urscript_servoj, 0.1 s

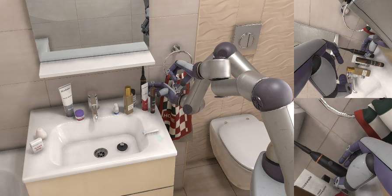R joints 18 45 117 1 -78 71, 636 -424 916, 95 31 -1, 31 -95 -1, 37, tips 16 25 137, 25 78 138, 6 78 138, -14 79 134. L joints -54 44 97 -109 30 72, 497 -270 1068, 64 8 -77, -44 86 -28, 9, tips 17 -29 113, 25 -73 114, 6 -36 98, -11 -31 88. Camera 356 778 1735, 18 -80 -57, -98 -22 -1
servoj([0.3080, 0.7827, 2.0396, 0.0102, -1.3553, 1.2352]) # right
rq_move(166) # right
set_thumb([0.016, 0.025, 0.137]) # right
set_index([0.025, 0.078, 0.138]) # right
set_middle([0.006, 0.078, 0.138]) # right
set_ring([-0.014, 0.079, 0.134]) # right
servoj([-0.9445, 0.7659, 1.6956, -1.9041, 0.5162, 1.2555]) # left
rq_move(234) # left
set_thumb([0.017, -0.029, 0.113]) # left
set_index([0.025, -0.073, 0.114]) # left
set_middle([0.006, -0.036, 0.098]) # left
set_ring([-0.011, -0.031, 0.088]) # left

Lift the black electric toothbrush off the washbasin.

servoj([0.3013, 0.7910, 2.0077, 0.0193, -1.3306, 1.2309]) # right
set_thumb([0.016, 0.024, 0.137]) # right
set_middle([0.005, 0.078, 0.138]) # right
set_ring([-0.015, 0.079, 0.134]) # right
set_middle([0.005, -0.036, 0.099]) # left
